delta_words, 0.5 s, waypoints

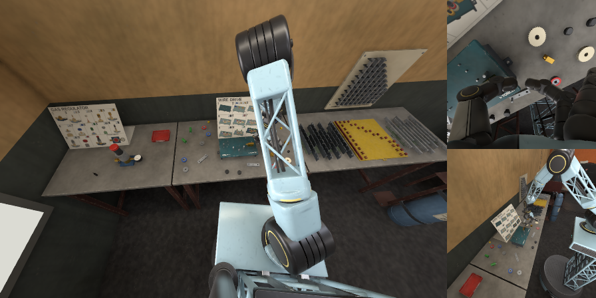R 265 821 596, 3 100 -4, 84 -5 -53, 13, tips 0 -19 158, 30 125 157, 0 17 161, -30 124 158. Base. Camera 1771, 0 83 56, 100 0 0

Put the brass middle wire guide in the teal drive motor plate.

R right 62 down 18 near 16 tipnear 5 ccw 50 tipleft 2 open 1t500500500i500499501m500499500
